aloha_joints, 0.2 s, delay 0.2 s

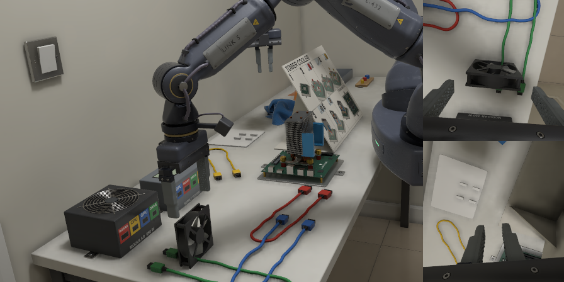R joints -2 24 -16 90 -15 63 77, 477 -327 242, 0 0 -100, -99 -14 0, 24. L joints -4 54 -46 68 20 60 131, 562 396 127, 0 0 -100, 27 96 0, 110. Torso joints 565. Base. Camera 320 1186 500, 22 -93 -31, -98 -20 -10
[-0.077, 0.949, -0.804, 1.194, 0.357, 1.046, 2.286, 1.00, -0.039, 0.421, -0.271, 1.577, -0.259, 1.099, 1.339, 0.22, 0.565, 0.000, 0.000, 0.000]

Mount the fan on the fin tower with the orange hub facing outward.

[-0.039, 1.006, -0.773, 1.203, 0.377, 0.975, 2.256, 1.00, -0.039, 0.421, -0.271, 1.576, -0.259, 1.099, 1.338, 0.22, 0.565, 0.000, 0.000, 0.000]
